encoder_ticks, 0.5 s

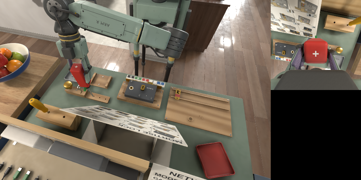R joints -27 121 66 97 72 107 93, 655 -207 248, 28 6 -96, 18 -98 -1, 41. Torso joints 605. Base. Camera 931 109 687, -51 -17 -84, -28 96 -2
1738,3427,2801,3150,2869,3264,3110,41,605,0,0,2048

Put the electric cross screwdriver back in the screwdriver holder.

1990,3437,2981,2806,2963,3311,3039,30,604,0,0,2048
